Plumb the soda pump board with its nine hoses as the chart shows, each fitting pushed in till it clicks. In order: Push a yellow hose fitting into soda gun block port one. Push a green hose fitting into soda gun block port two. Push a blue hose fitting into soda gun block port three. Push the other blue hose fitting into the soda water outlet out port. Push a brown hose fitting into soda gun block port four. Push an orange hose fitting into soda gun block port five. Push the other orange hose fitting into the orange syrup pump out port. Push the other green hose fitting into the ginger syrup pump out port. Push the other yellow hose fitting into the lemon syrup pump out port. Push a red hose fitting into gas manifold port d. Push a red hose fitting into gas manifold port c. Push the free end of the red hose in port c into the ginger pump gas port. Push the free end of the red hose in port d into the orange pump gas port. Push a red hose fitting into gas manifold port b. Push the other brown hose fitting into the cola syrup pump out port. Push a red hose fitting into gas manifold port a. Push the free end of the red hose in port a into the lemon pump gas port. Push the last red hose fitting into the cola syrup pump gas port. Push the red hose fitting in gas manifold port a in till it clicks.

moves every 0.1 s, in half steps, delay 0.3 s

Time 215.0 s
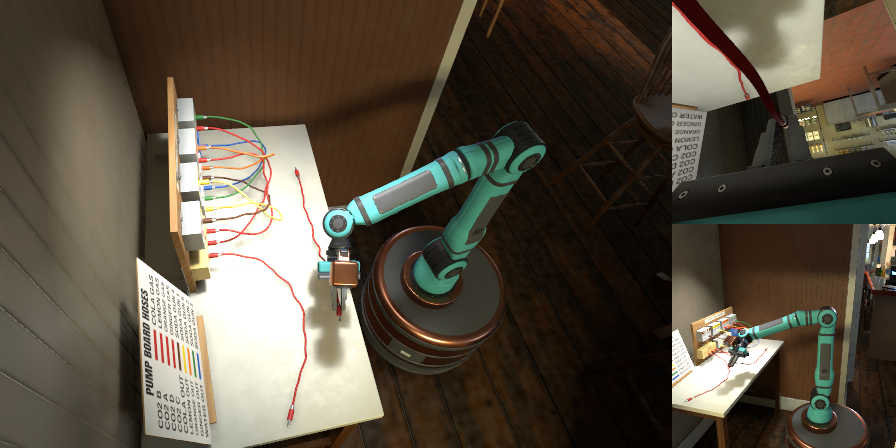C554 R536761371505555417600500506013

hold
hold
hold
hold
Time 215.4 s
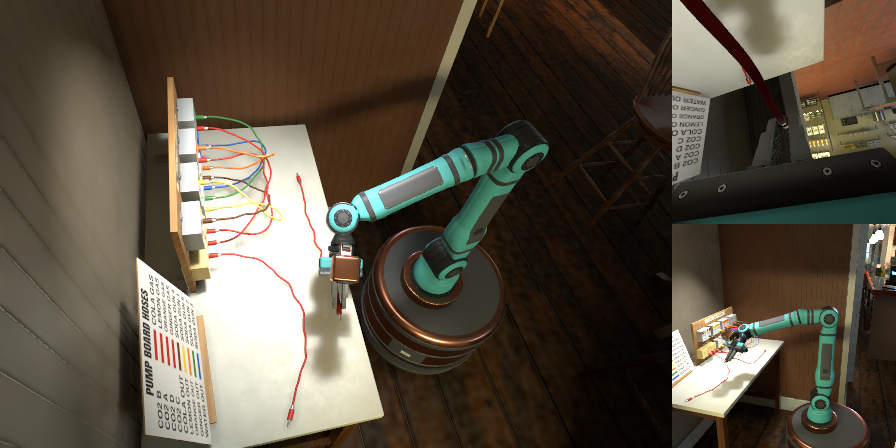C554 R535757369503554416600500504013

R502500501
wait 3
R495444484494508499500
R490392465487514499500
R485350448479520500500
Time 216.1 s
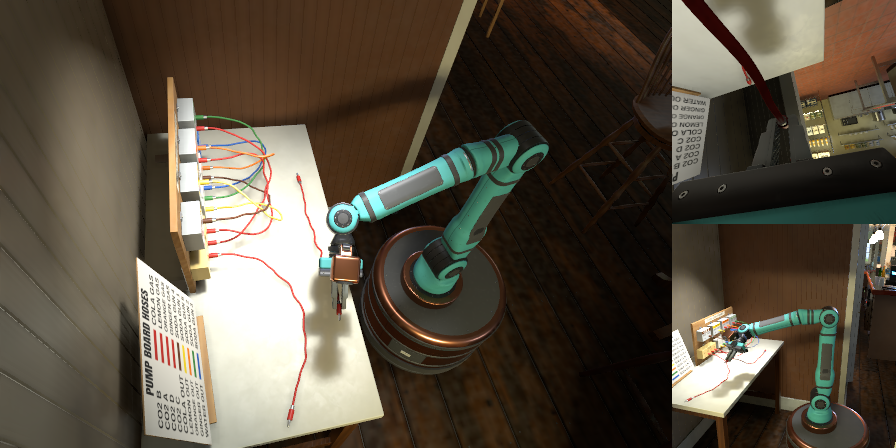C554 R535757369503554416600500504013

R484338446476520503500
R481334444471522502500
R483334445470522504500
R481334444468522505500
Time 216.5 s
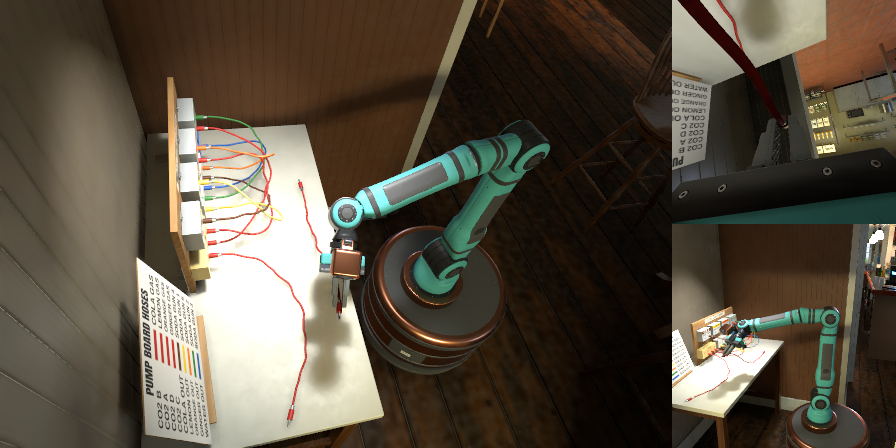C554 R533740363496548412600500496013

R483334445467522507500
R480332445464522507500
R482332446466522508500
R482332446467522509500
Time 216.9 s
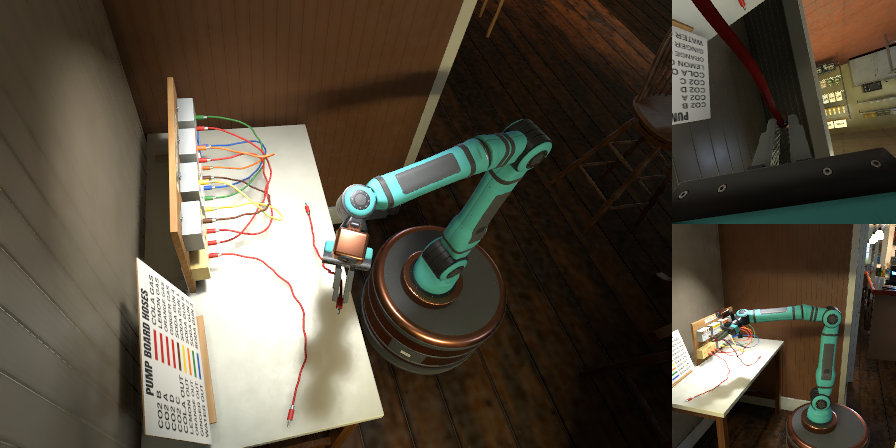C554 R530713353484533407599500483013

R482334446469522510500
R482334446471522511500
R482336446474522510500
R482338442476522510500
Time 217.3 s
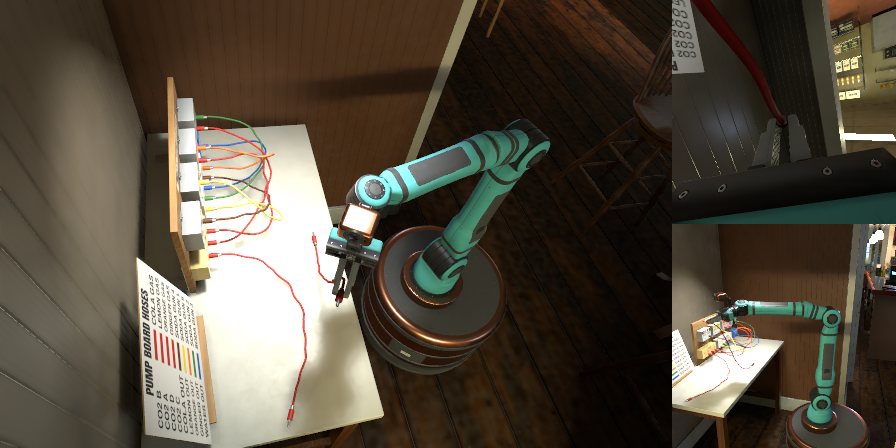C554 R526685344471514405596500471012

R479342438479524509500
R479344436484524507500
R475352443487522507500
R467386486493520505500
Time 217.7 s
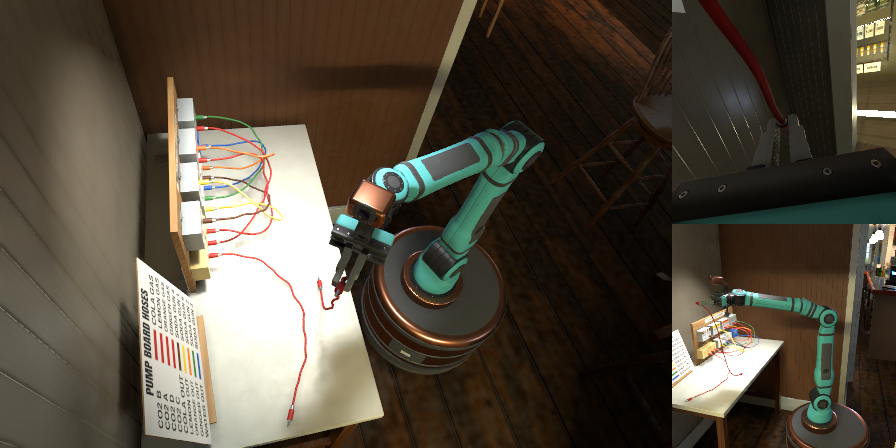C554 R523658334459499409591500459012

R461434538496520503500
R456504583501520498500
R455564601506522497500
R454614596511522492500
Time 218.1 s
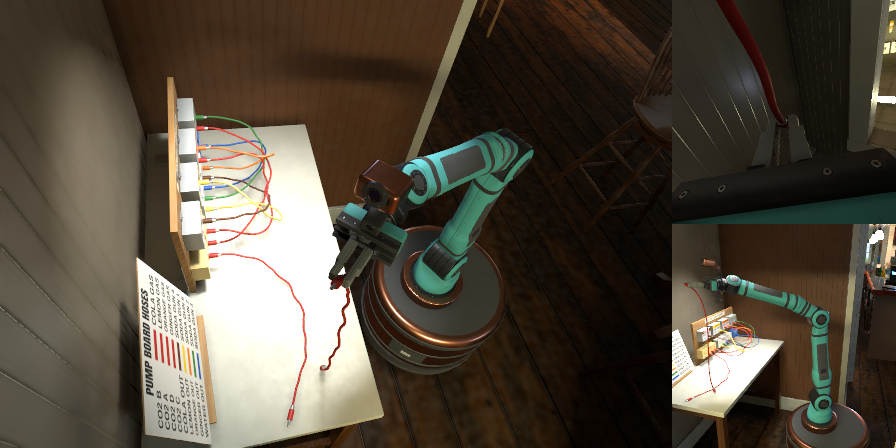C554 R518636326448493415586500448013

R454640582516522488500
R456650576520522484500
R456654572524520481500
R456656572526520478500
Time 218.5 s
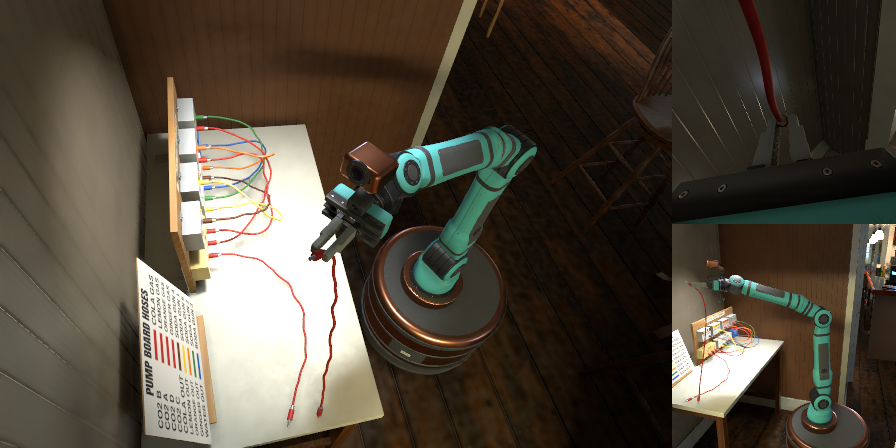C554 R510646342438497421579500438012

R456656572525520475500
R457656572526522473500
R460654572525522471500
R459654573525522471500
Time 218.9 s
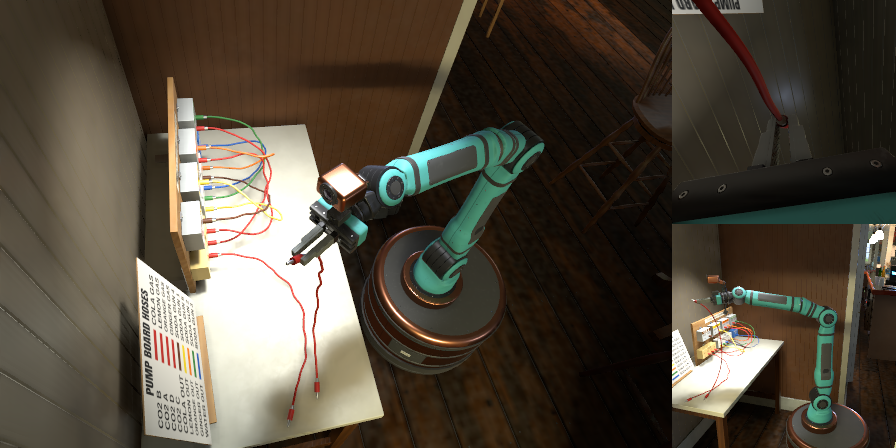C554 R501676355430516431570501429013

R460654572523522471500
R460652572522522473500
R462652573519520474500
R462650573515520476500
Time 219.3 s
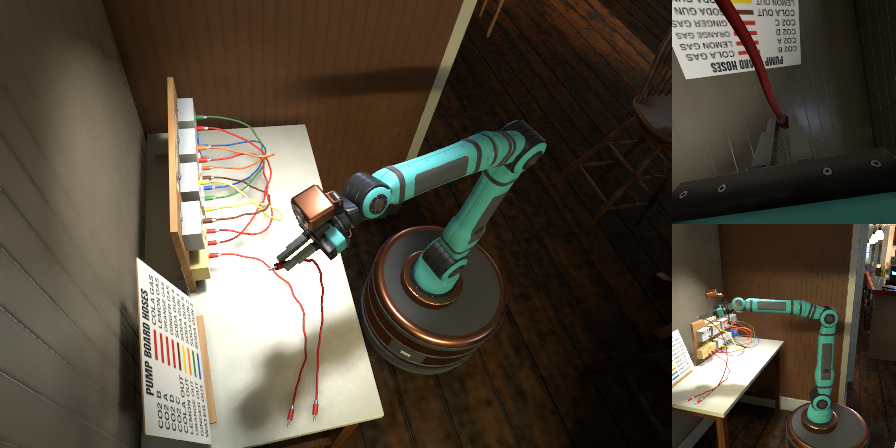C554 R495699365426534442562500422013

R462648573513520480500
R461646570510522485500
R461646570509522489500
R458646571504520493500
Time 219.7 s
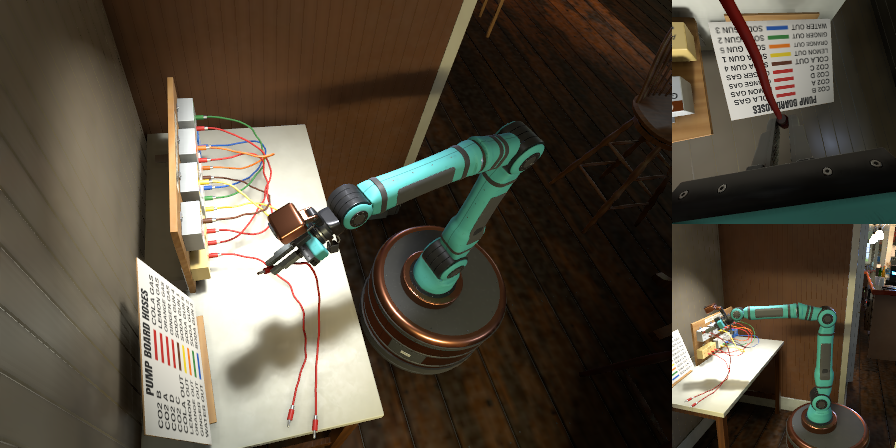C554 R488726378426550455552500415013

R457642574502520497500
R450634582501520498500
R443628587500520500500
R431616592500520500500
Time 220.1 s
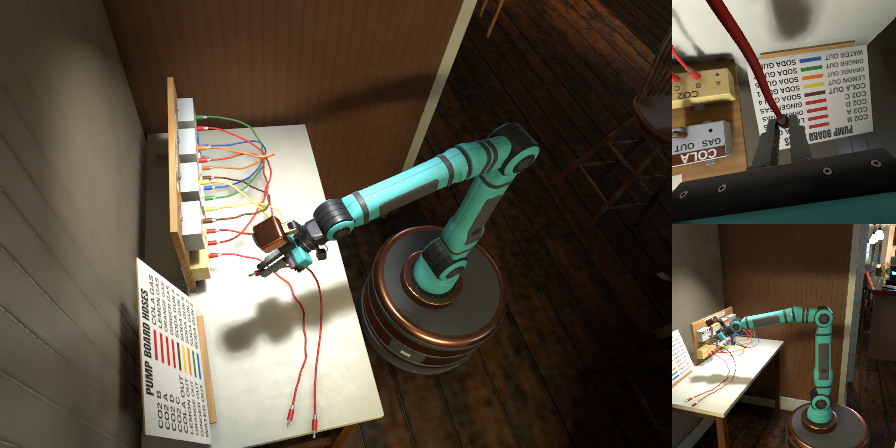C554 R481751389425557466542500409013

R422604592500520500500
R416582572502518501500
R417560546502516501500
R429536520
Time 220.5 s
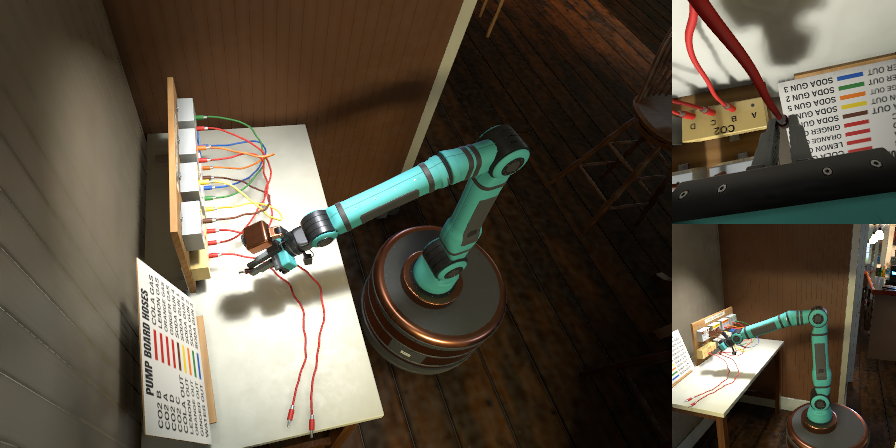C554 R471773404422557474531500405013

R446518502
R469506499
hold
hold
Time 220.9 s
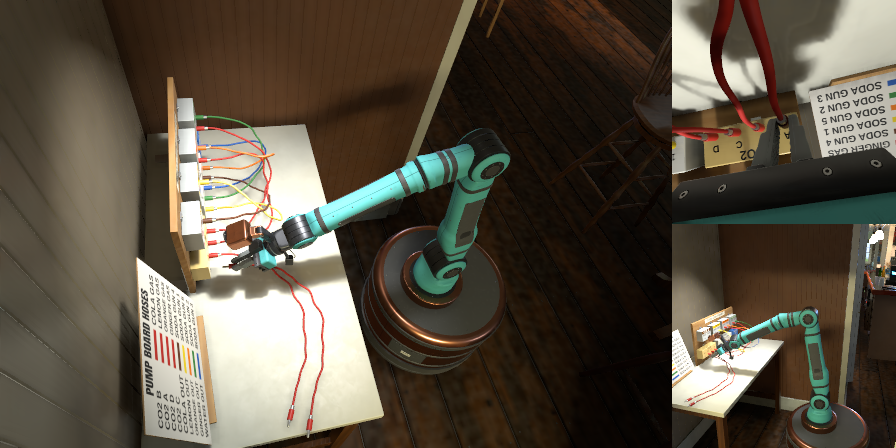C554 R457784411420557481523501403013

hold
hold
R492496498500502496500
R484494496501502489500
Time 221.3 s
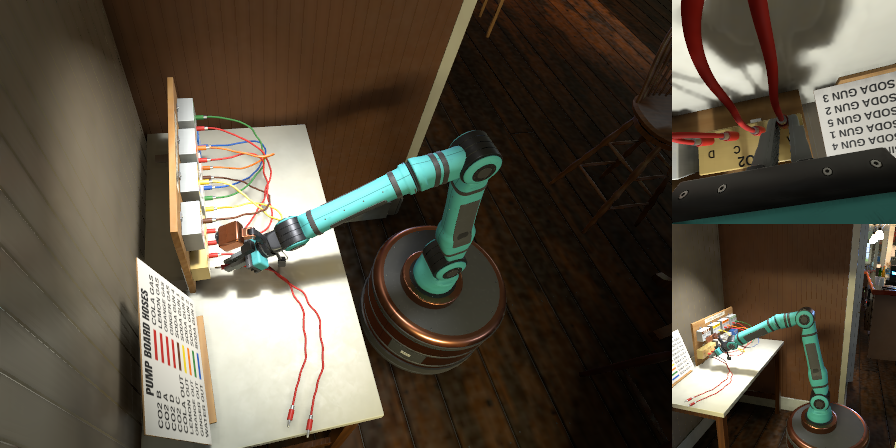C554 R454784411420557482523501403013

R479496493
R477496492
R476498494
R476496494
R475498495
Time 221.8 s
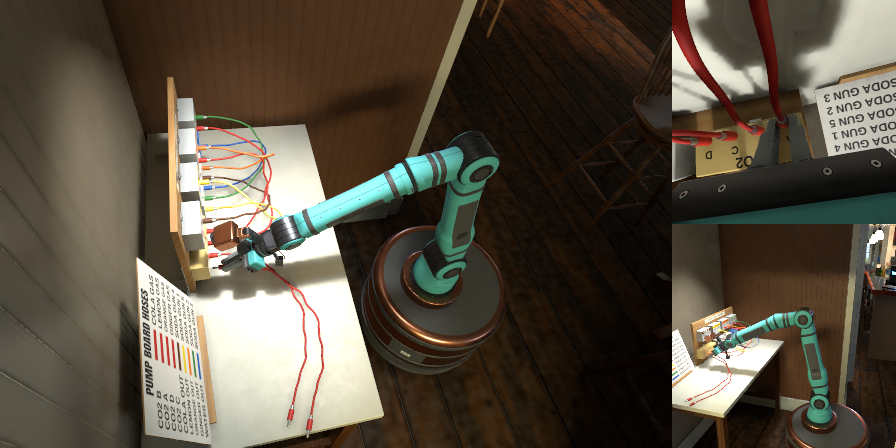C554 R451784410423561483522500402013

R472498493
R478496495
R482496495499500497500
R484498496
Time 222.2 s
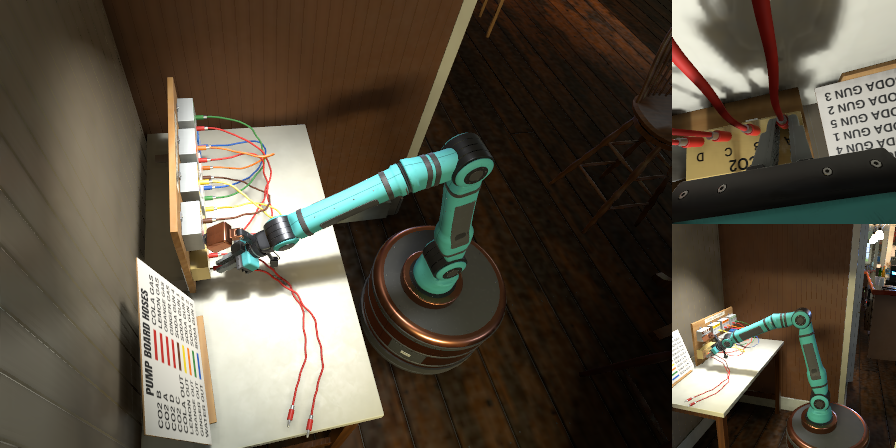C554 R448784409423561483522500402013

R488500498501500494500
R502498501500500500500
hold
hold
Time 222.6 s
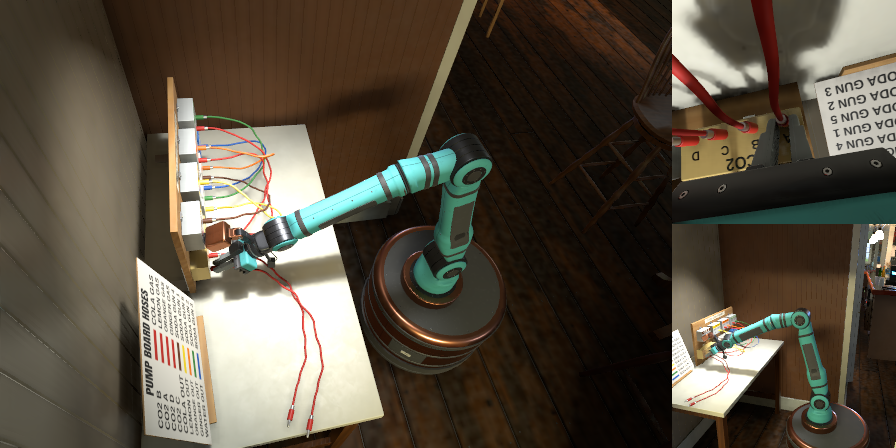C554 R446783409420558481523500403014

hold
hold
hold
R504498500501500498514
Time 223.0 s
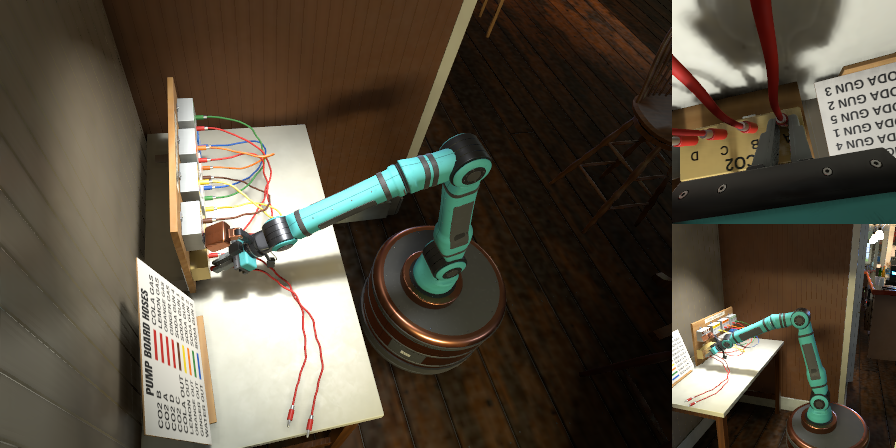C554 R446783409421558481523500403013

hold
R508494502
R522482505
R541466509501500498500
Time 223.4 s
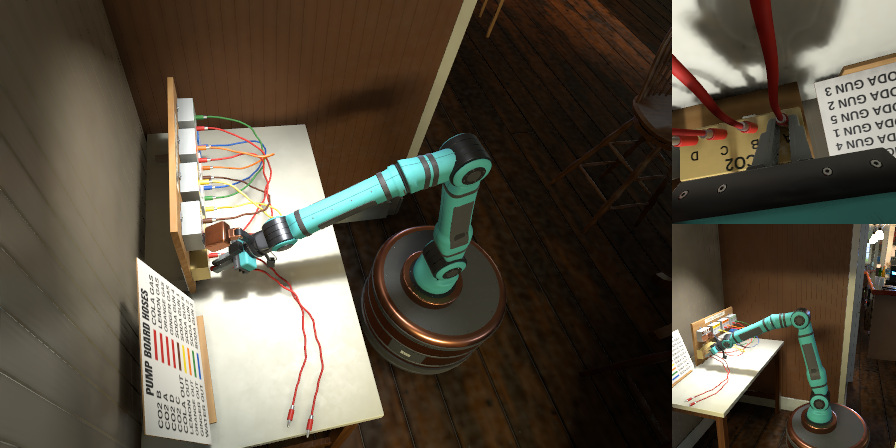C554 R446784409421558481523500403025

R559450512500494496500
R571440512501486494500
R578442500502478492500
R588448469503472490500
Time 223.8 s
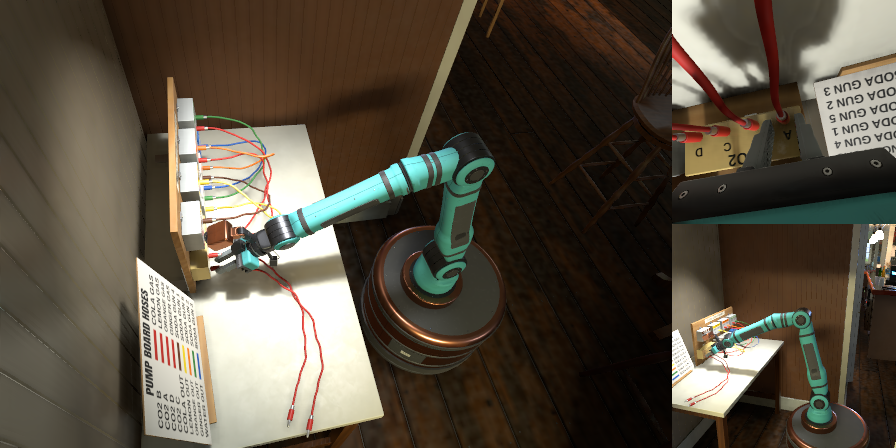C554 R452779410422559481523500403027

R591462434504468489500
R587482404504464489500
R579500386504464489500
R572510378504464489500
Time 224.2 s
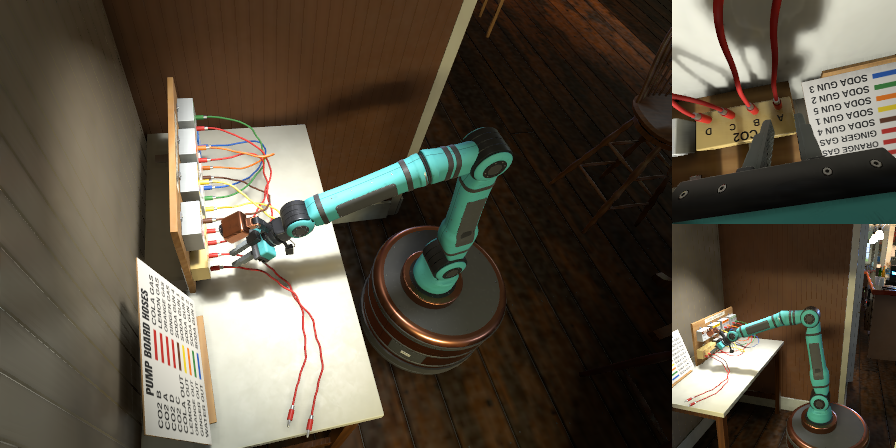C554 R464771408427563473535500406027

R572514375507464488500
R570514374507462488500
R569516376507462488500
R569516376508464490500
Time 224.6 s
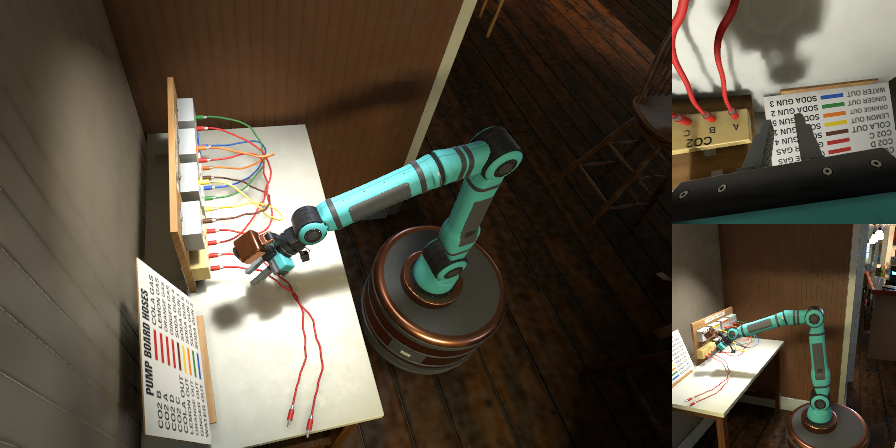C554 R477771390438568461553500415027

R569516376508464490500
R569516376508464490500
R569516376509464491500
R570516379509464491500
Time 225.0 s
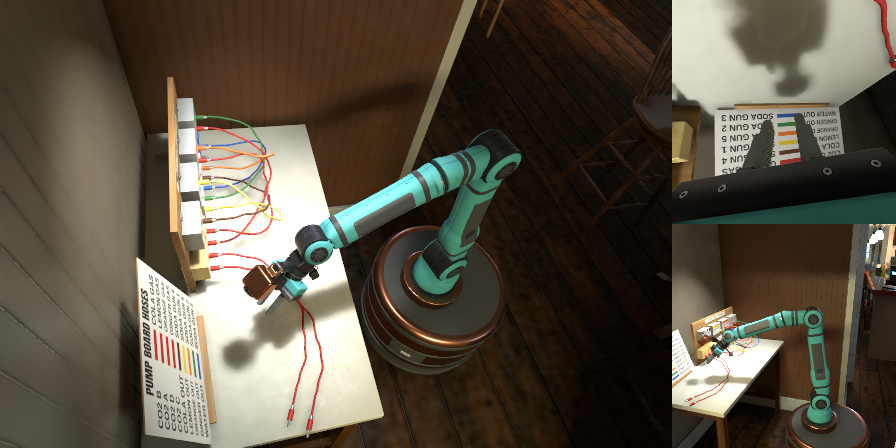C554 R489774369452574453570500428027

R570518379509464491500
R570516379509464491500
R569516380511464492500
R569516380513464493500
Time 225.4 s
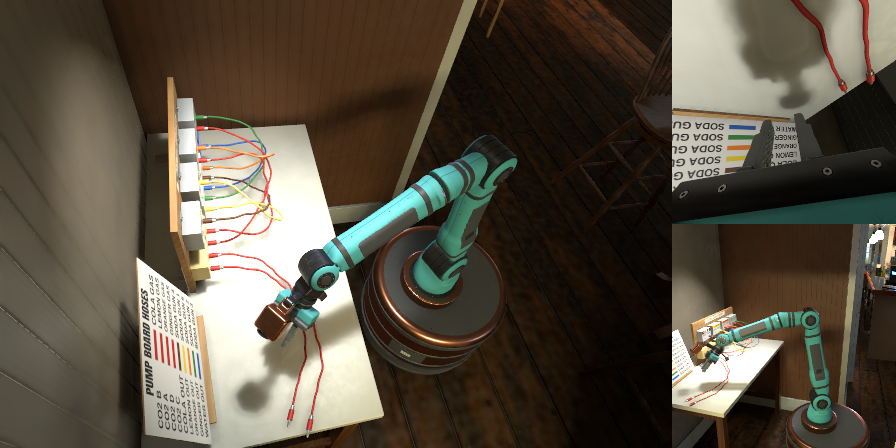C554 R500777348466579449583500445027

R567520384512464495500
R565528387510464494500
R558534400509468496500
R543540423506476497500
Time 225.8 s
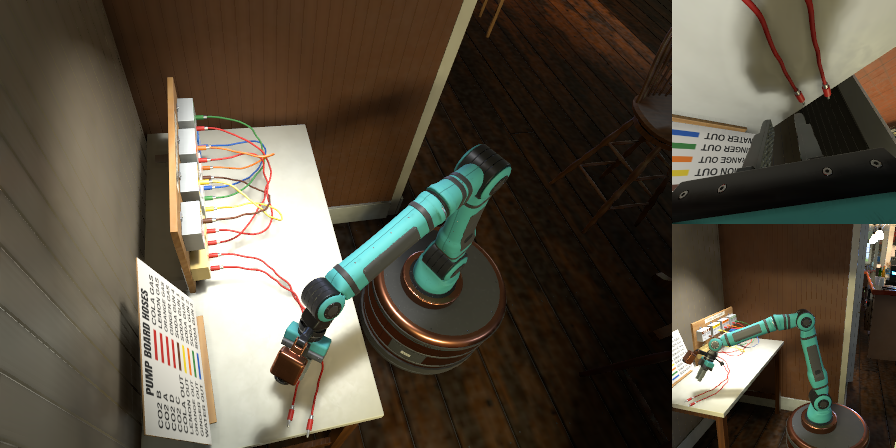C554 R511780327480584449593500463027

R530538450505484498500
hold
R507508492
hold
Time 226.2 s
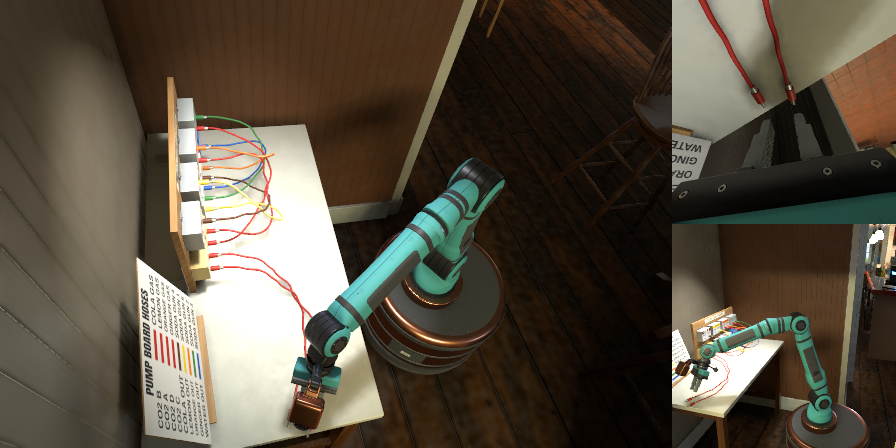C554 R520786311490587451598500480027

hold
R502512497487500502500
R503526495475498504500
R503536495467498507500
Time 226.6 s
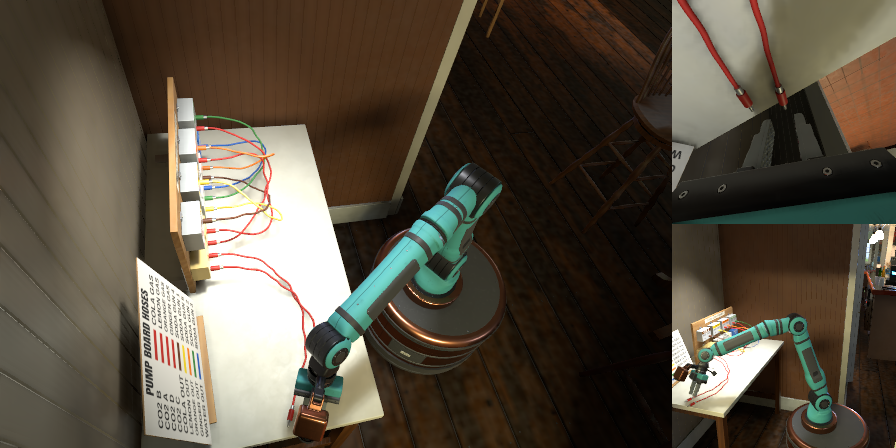C554 R522789309492587451598499482027

R502538497464498507500
R500538496464500507500
R499538497465500506500
R499532497
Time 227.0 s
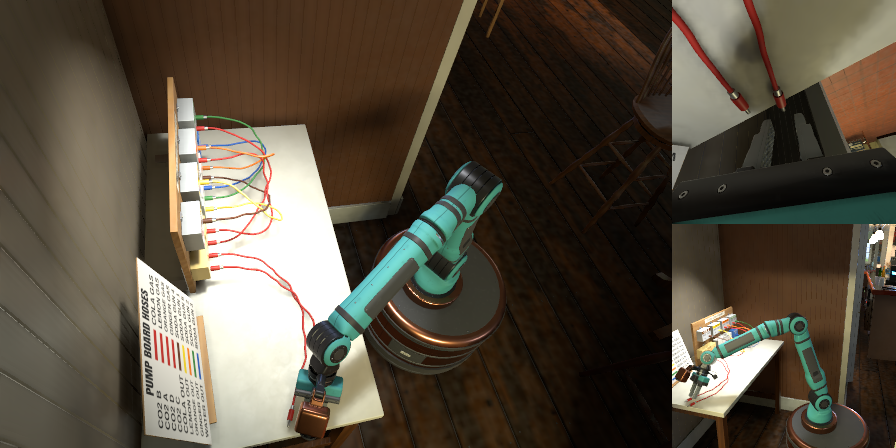C554 R522793307490579440599500484027

R500526500487500502500
R501516503
R501510503
hold
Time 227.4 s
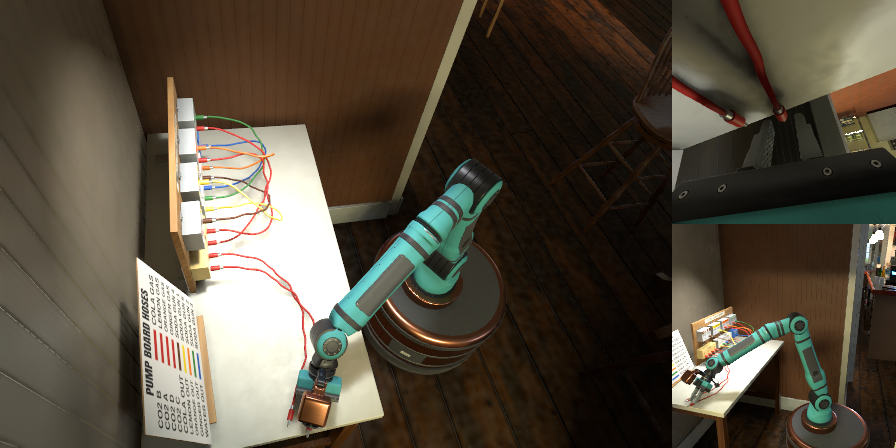C554 R522800306488567427599500484027

hold
hold
R501498503500500500473
hold
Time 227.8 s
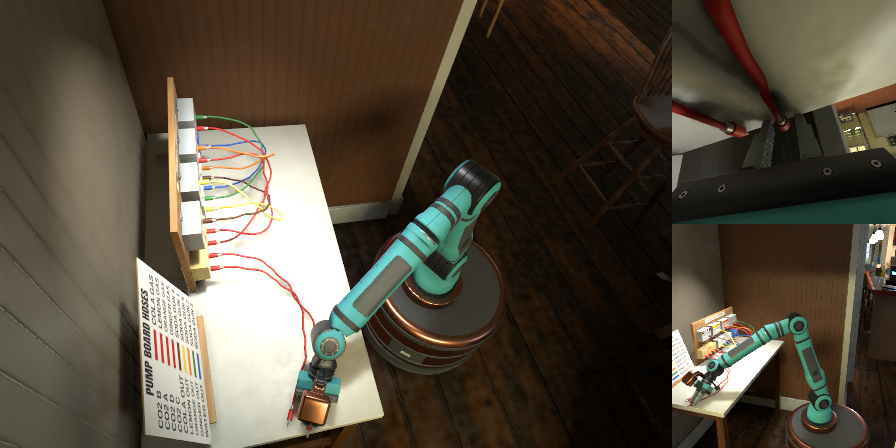C554 R522802306488567426599500484027

hold
hold
R502486501
R501468503
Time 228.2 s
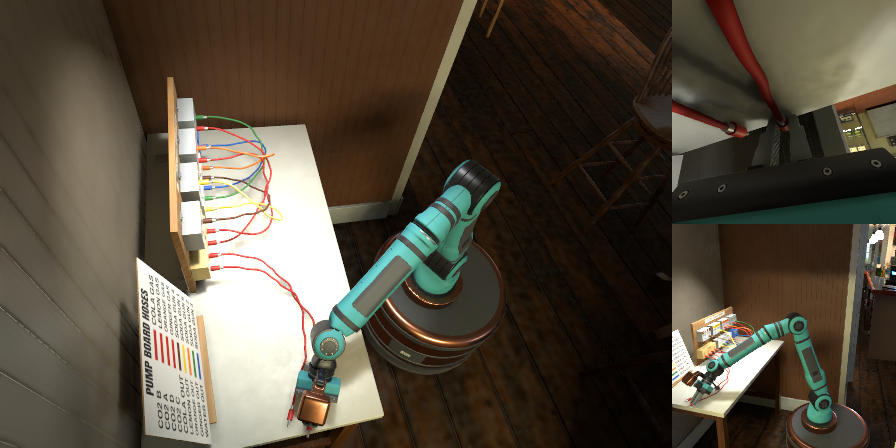C554 R521802307488566426599500484013

R497440514500506500500
R489416533500512500500
R480404557500520500500
R471404580500524500500
R464414597500524500500
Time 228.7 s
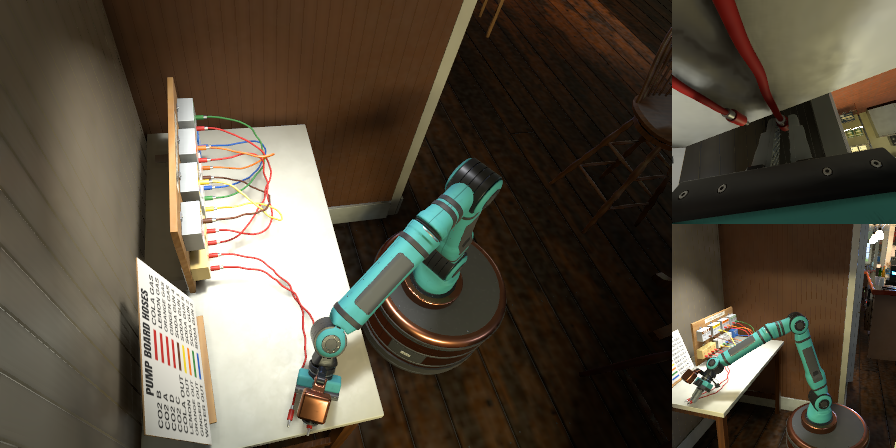C554 R521794308486567427598500481013

R461422607500524500500
R459426610500526500500
R458428612500526500500
R458430612501526503500
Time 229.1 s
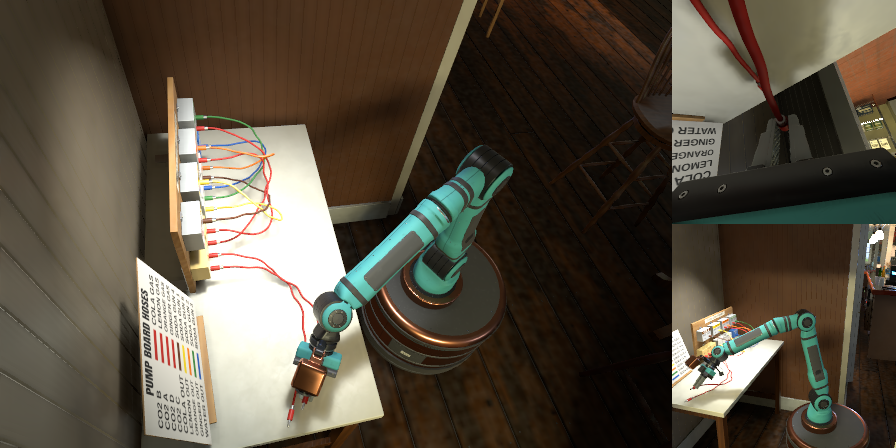C554 R515780323477567429595499468013

R459430615501526503500
R459430615502526501500
R460430613502526501500
R459432615502526501500
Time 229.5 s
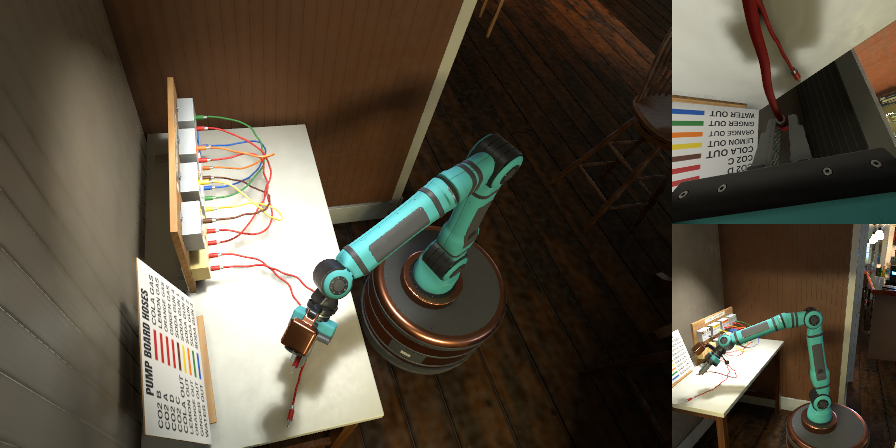C554 R508768342466566433589499454013

R459436615500526500500
R457440618500526500500
R456448620500526500500
R456458624502526501500
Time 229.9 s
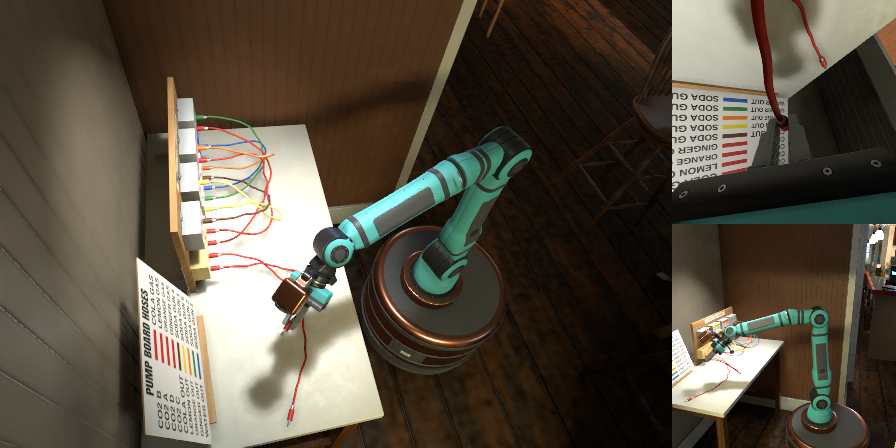C554 R501757361457566439581499441013

R455470626502526501500
R453478630502526501500
R455486631502526501500
R454490632502526501500
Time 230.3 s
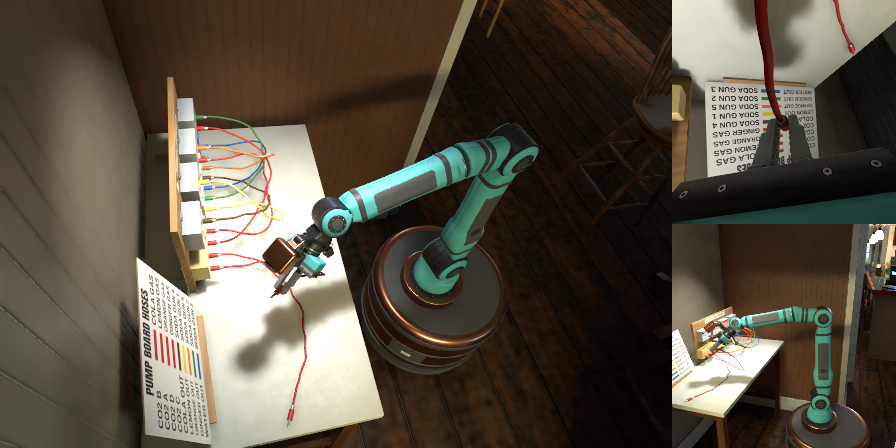C554 R494749382448566446571499430013

R454494632502526501500
R454494632502526501500
R455494631500526500500
R455494631500526500500
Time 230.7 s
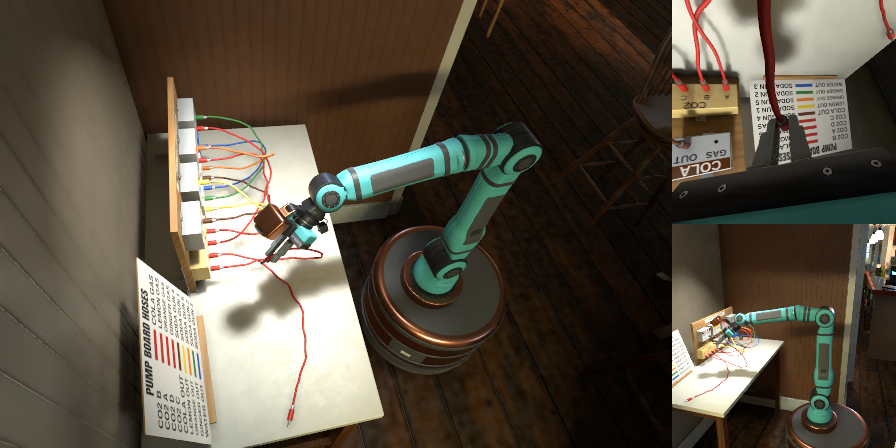C554 R485747407440566456559499419013

R451494630503526499500
R442498626503526499500
R430504619503526499500
R415510604502528501500
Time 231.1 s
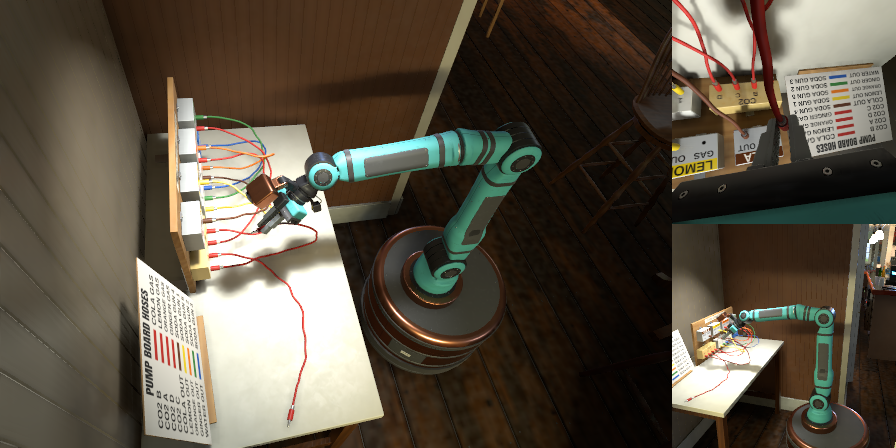C554 R478746426435566463548499412013

R400516589502528501500
R394520567502526501500
R395524549502522501500
R409520532501518503500
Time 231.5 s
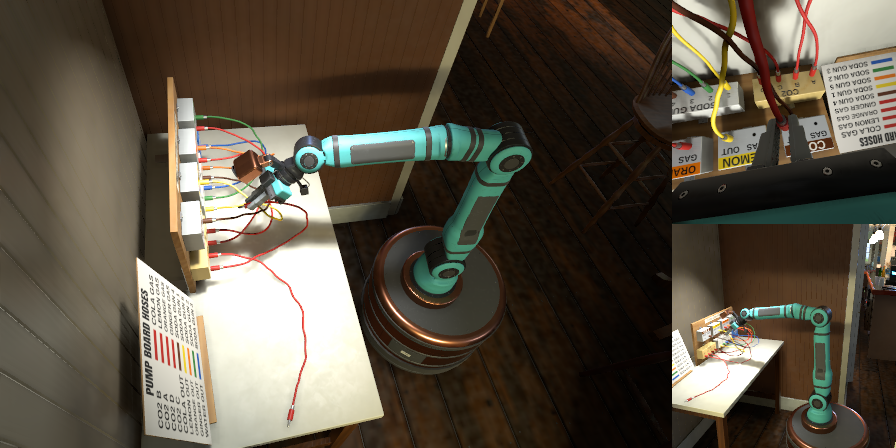C554 R465748445430567474534499406013

R429516520
R455508511
hold
R493500501500500500500
